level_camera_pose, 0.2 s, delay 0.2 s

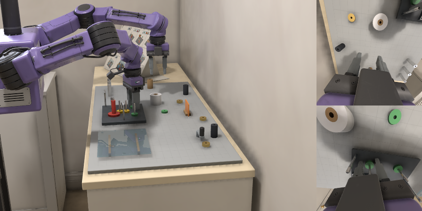R -109 536 1603, 0 100 0, 45 0 -89, 35. L -9 445 1790, 0 100 0, -100 0 -6, 46. Base. Camera 574, -1 32 95, 100 2 0
R473634651500600500545500411035 L498611698500600500400500494046 B500500500

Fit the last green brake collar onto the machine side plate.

R474622650500600500545500411035
